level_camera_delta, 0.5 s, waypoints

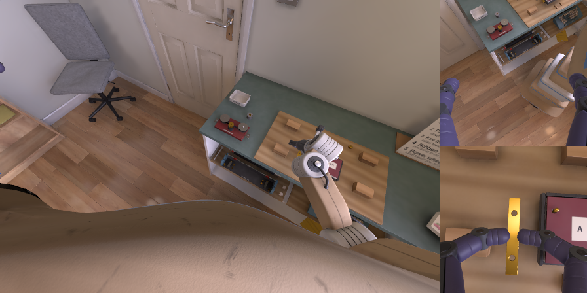R 353 596 303, 24 87 43, 87 0 -50, 7, tips 0 -12 130, 0 11 130. L -299 144 143, 56 76 32, 48 2 -88, 126, tips 0 75 146, 0 -74 147. Base. Head 8 62. Camera 668, 0 89 47, 100 0 0

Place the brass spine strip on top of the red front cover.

R523505497501503500493t500503498i500496498 L500500501 B500500500
